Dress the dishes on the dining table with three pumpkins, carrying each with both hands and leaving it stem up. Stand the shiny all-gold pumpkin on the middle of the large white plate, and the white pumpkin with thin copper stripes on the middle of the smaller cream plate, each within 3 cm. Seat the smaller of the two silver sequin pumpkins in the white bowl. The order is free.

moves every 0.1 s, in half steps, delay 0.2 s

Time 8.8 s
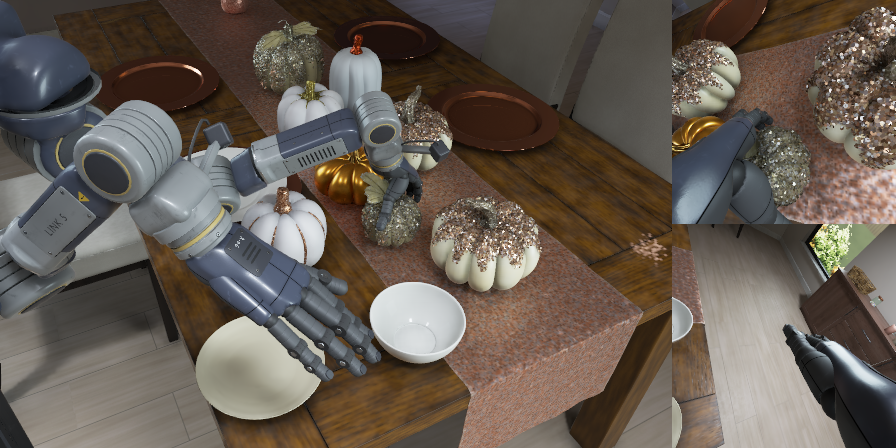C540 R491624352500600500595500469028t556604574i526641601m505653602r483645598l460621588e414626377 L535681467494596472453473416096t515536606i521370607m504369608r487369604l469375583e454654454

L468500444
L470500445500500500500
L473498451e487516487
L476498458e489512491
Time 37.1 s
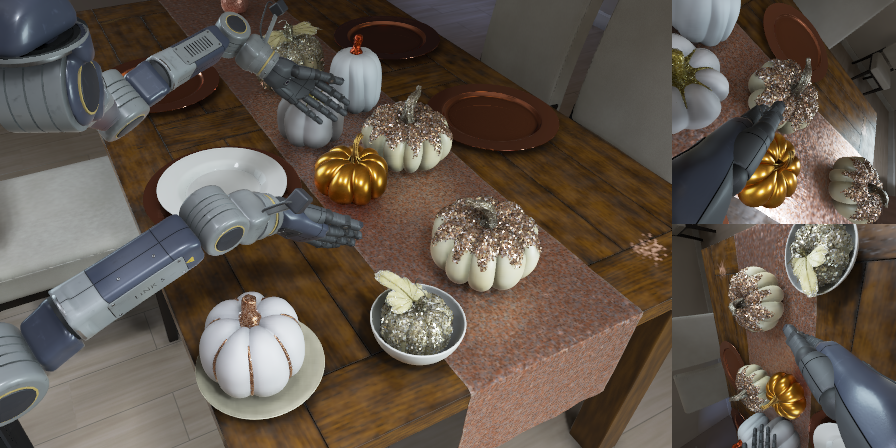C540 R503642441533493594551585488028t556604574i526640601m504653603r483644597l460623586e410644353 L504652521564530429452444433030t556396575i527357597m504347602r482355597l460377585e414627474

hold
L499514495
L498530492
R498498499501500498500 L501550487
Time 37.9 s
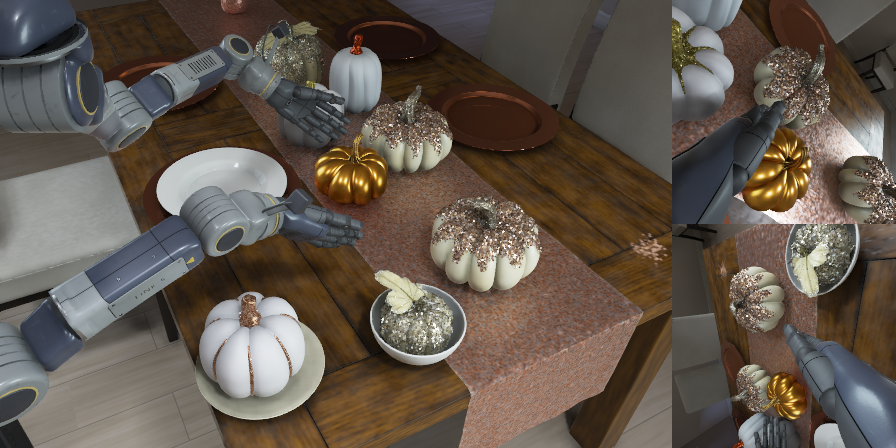C540 R503642441533493594552585488028t556604574i526640601m504653603r483644597l460623586e410644353 L504664519564530429452443433030t556396575i527357597m504347602r482355597l460377585e415630472

L512522465500508500500
L515508460500510500500
L514500457500514500500
L515496455500524500500
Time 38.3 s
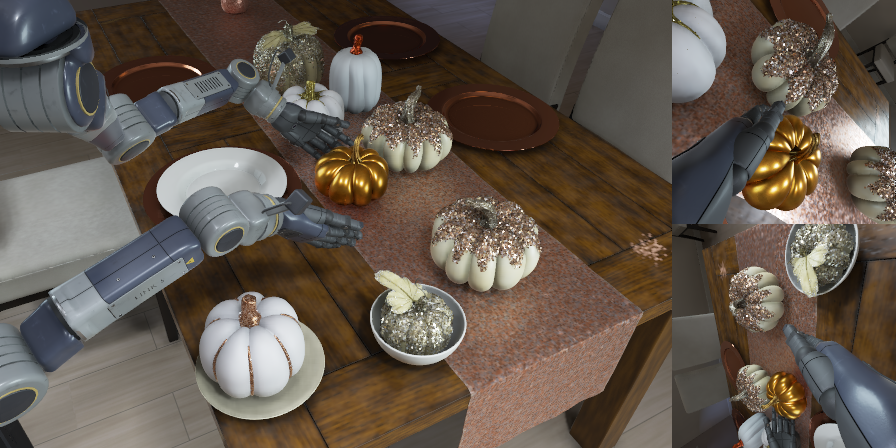C540 R503642441533493594552585488028t556604574i526640601m504653603r483644597l460623586e410644353 L507673512561530427450443435030t556396575i527357597m504347602r482355597l460377585e416635468

L516496454500532500500
L515498451500536500500
L513498452500536500500
L509496450500536500500
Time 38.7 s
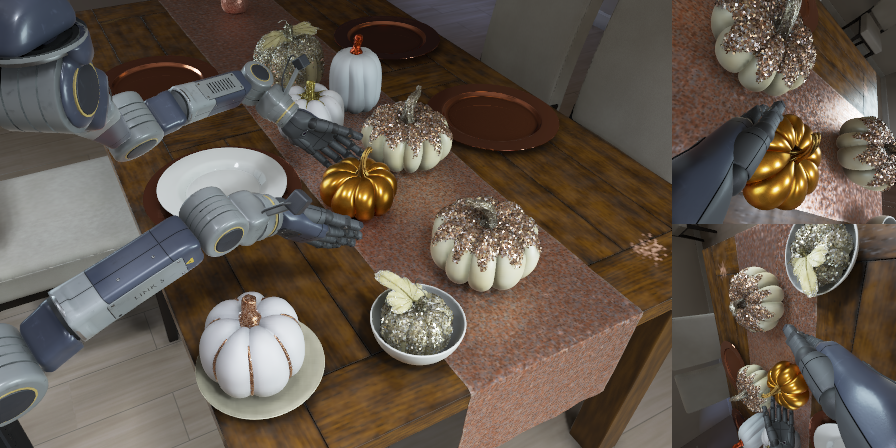C540 R503642441533493594552585488028t556604574i526640601m504653603r483644597l460623586e410644353 L510673502546530416438443446030t556396575i527357597m504347602r482355597l460377585e420634469

L505496449500536500500
L500496449500536500500
L496496449501532498500
L493498449501522498500
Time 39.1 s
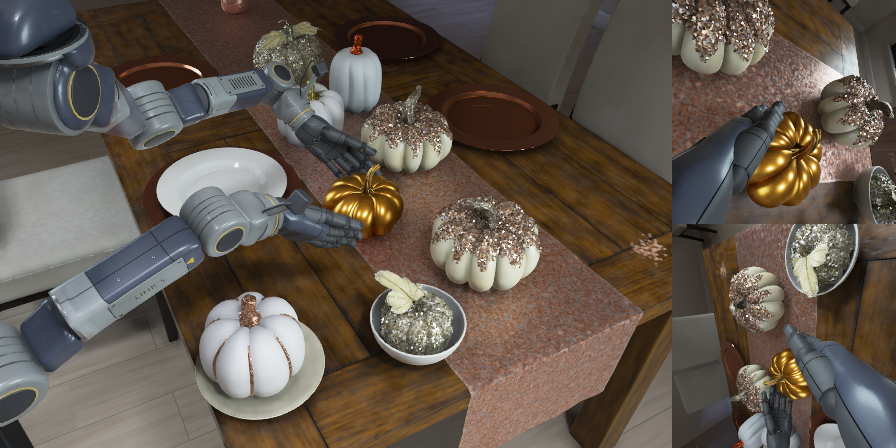C540 R503642441534493594552585488028t556604574i526640601m504653603r483644597l460623586e410644353 L512673491521530407426443465030t556396575i527357597m504347602r482355597l460377585e428630472

L490498454500512500500
L487498467e485522486
L490498478500502500500e490516489
Le498506496
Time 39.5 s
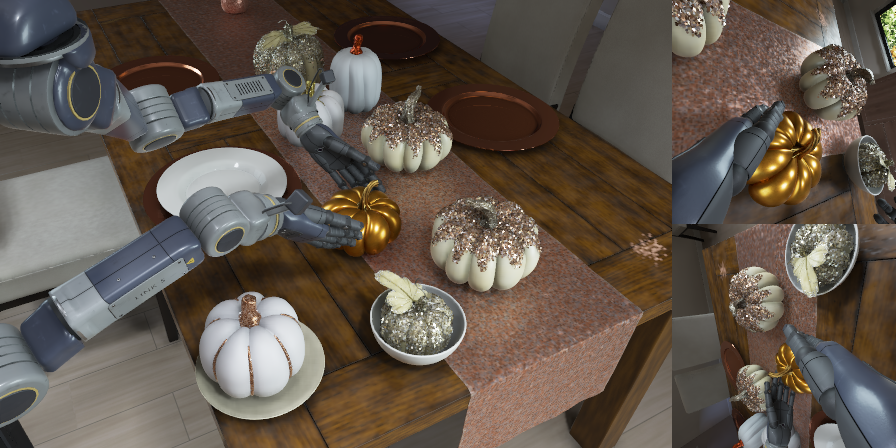C540 R503642441533493594552585488028t556604574i526640601m504653603r483644597l460623586e410644353 L510673481508530405421443476030t556396575i527357597m504347602r482355597l460377585e429631471

L498498496
hold
hold
R499508506 L498498499499498502500
